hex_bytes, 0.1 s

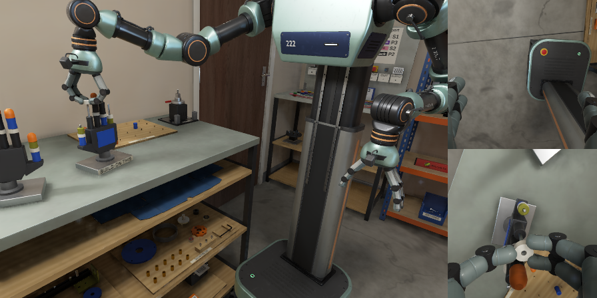R -383 173 770, -9 100 1, -98 -9 16, 9, tips 0 -14 129, 12 12 131, -12 12 131. L 416 364 655, 0 100 0, -66 0 75, 126, tips 0 75 145, 12 -74 147, -12 -74 147. Base. Camera 1226, 1 36 93, 100 -4 0

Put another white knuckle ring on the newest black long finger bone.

7FF7F7855800800800FFF800800800800800800800800800800800800800800800000800800800800800800800800800800800800
